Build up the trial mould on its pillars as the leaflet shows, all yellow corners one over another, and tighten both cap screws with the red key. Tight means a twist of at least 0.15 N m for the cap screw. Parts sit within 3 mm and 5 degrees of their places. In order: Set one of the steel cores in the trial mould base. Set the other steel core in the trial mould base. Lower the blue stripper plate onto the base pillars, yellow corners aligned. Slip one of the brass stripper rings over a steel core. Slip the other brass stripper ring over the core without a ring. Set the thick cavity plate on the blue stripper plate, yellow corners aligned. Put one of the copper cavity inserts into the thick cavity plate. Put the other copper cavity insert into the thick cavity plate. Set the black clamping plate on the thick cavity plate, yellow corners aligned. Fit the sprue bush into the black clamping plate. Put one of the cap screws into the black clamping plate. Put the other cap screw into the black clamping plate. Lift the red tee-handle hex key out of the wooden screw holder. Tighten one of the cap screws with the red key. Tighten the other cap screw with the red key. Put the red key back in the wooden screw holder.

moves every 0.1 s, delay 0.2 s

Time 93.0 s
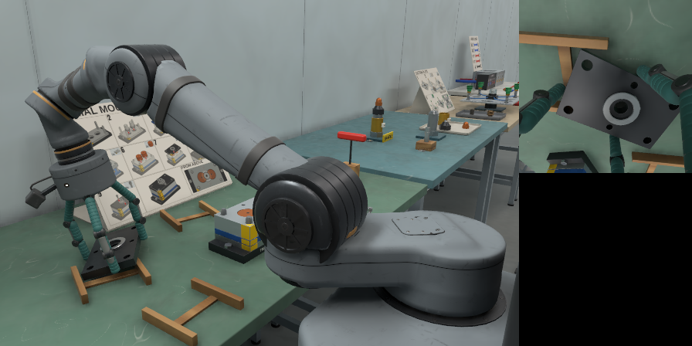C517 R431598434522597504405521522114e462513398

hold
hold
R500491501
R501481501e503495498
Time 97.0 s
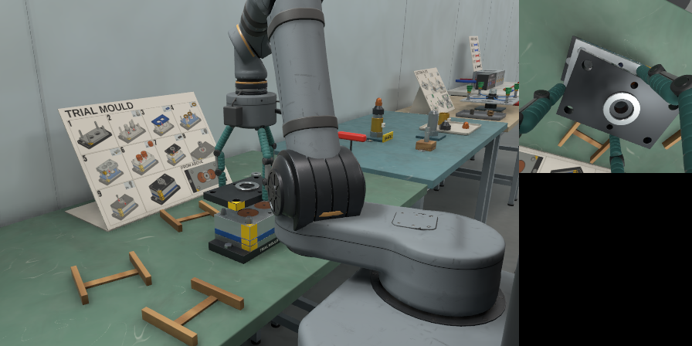C517 R497575462500600500542500409113e511481409

R500498499
hold
R500499500499499500500
R500502499
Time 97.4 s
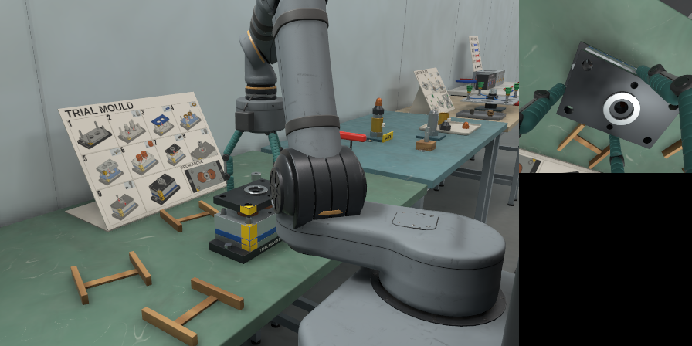C517 R501578464499600500547501412113e513481410

R500506498500498500500
R500507498
R500506499
R500506500
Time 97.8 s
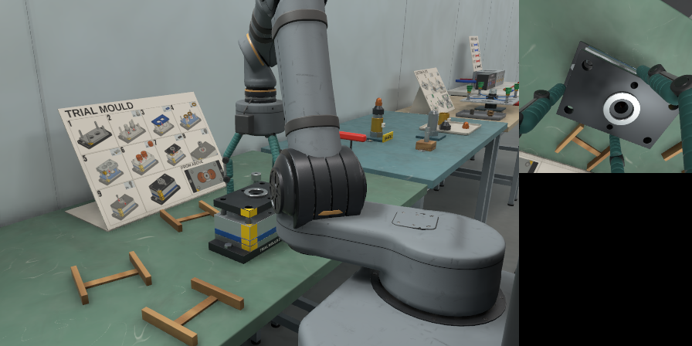C517 R501580464500600500549500413113e512481411

R499506500500500500500
hold
hold
hold
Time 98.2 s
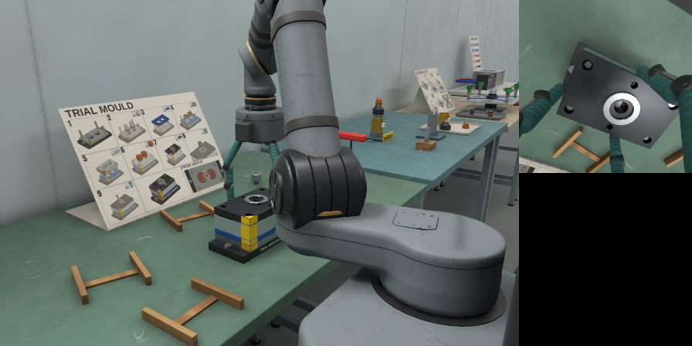C517 R501583464500600500548500412113e512482412

R499500500500499500515
hold
hold
hold
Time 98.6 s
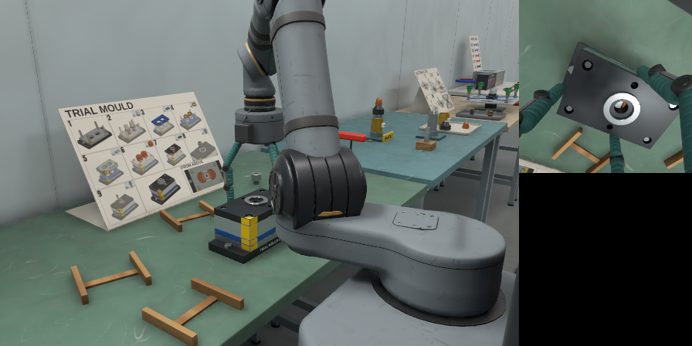C517 R501583464501600500549500413115e512482412

hold
hold
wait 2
R501487500
R501472500
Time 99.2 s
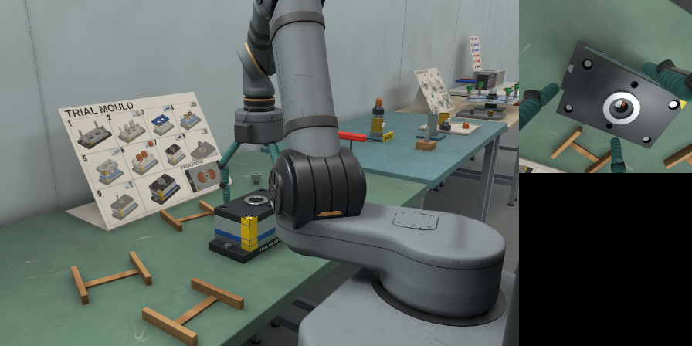C517 R501583464500600500549500413128e512482412

R500462500
R499459500
R499462500
R500469500
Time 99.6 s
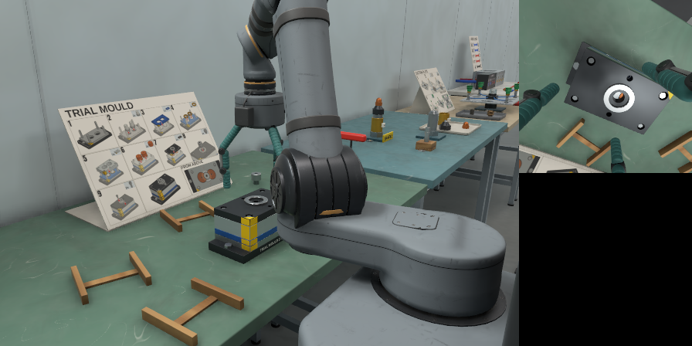C517 R501573463500600501549500413128e513480409

R500482500
R500494500
hold
hold
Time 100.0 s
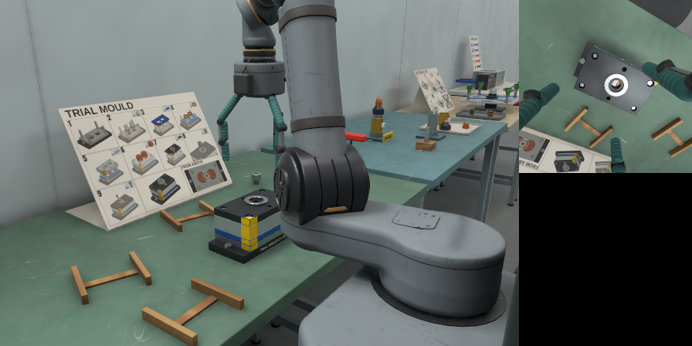C517 R501560463500600501549501413128e515478406

B500498500
B500491500
B500482500
B500472500
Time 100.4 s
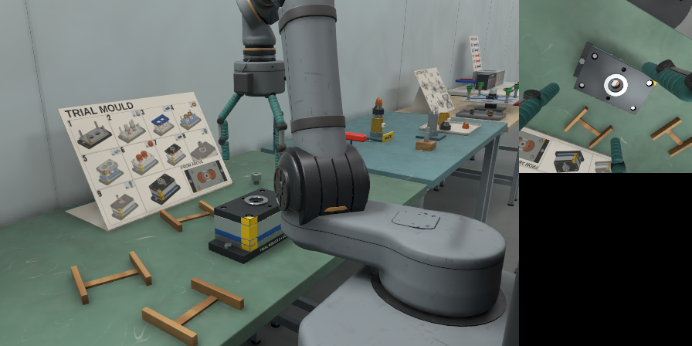C517 R501560464500600500549500413128e515478407

B500464500
B500456500
B500449500
B500443500
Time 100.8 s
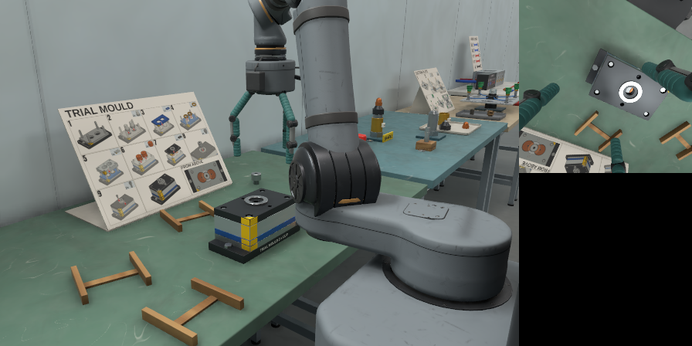C517 R508560472501600500549500413128e522478415

B500438499
B500435499
B501433500
B501432500
